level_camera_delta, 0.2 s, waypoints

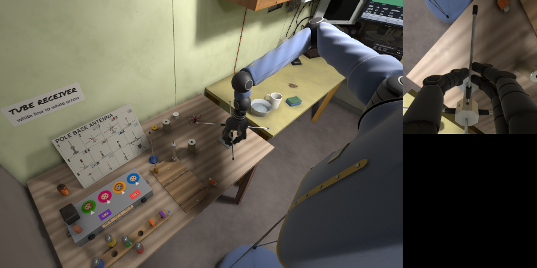R 221 873 747, 1 100 0, -100 1 5, 0, tips 0 -12 176, 15 11 178, -15 11 178. Base. Camera 1837, 5 74 67, 100 -6 0

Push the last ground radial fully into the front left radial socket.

R502502504501499501499t500509496i500494498m500493497 B500500500
